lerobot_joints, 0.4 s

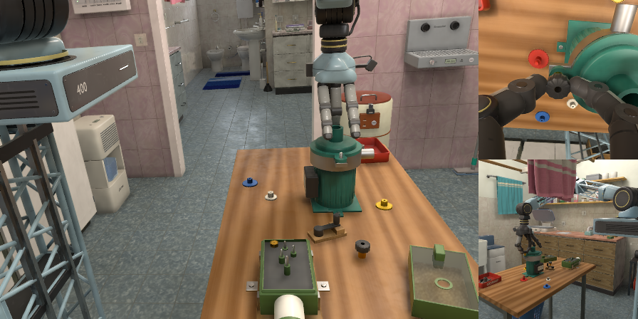R joints 22 72 68 107 -78 64 168, 644 260 187, 0 1 -100, 1 -100 -1, 22, tips 0 -24 174, 30 126 156, 0 21 178, -30 126 156. Torso joints 677. Base. Camera 486 -658 488, -8 92 -39, 100 6 -7
{"j1.pos": 22.1, "j2.pos": 71.9, "j3.pos": 67.7, "j4.pos": 107.1, "j5.pos": -77.8, "j6.pos": 63.8, "j7.pos": 168.3, "grip.pos": 14, "thumb_x.pos": 0.0, "thumb_y.pos": -24.0, "thumb_z.pos": 174.2, "index_x.pos": 30.3, "index_y.pos": 126.2, "index_z.pos": 155.5, "middle_x.pos": 0.0, "middle_y.pos": 21.2, "middle_z.pos": 178.0, "ring_x.pos": -30.3, "ring_y.pos": 126.0, "ring_z.pos": 155.6, "t1.pos": 677.1, "forward.pos": 0.0, "left.pos": 0.0, "turn_left.pos": 0.0}

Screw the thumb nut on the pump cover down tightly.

{"j1.pos": 21.8, "j2.pos": 72.0, "j3.pos": 67.6, "j4.pos": 106.8, "j5.pos": -77.4, "j6.pos": 64.4, "j7.pos": 166.8, "grip.pos": 15, "thumb_x.pos": 0.0, "thumb_y.pos": -24.4, "thumb_z.pos": 173.5, "index_x.pos": 30.3, "index_y.pos": 126.2, "index_z.pos": 155.5, "middle_x.pos": 0.0, "middle_y.pos": 22.3, "middle_z.pos": 177.7, "ring_x.pos": -30.3, "ring_y.pos": 125.5, "ring_z.pos": 156.1, "t1.pos": 677.1, "forward.pos": 0.0, "left.pos": 0.0, "turn_left.pos": 0.0}
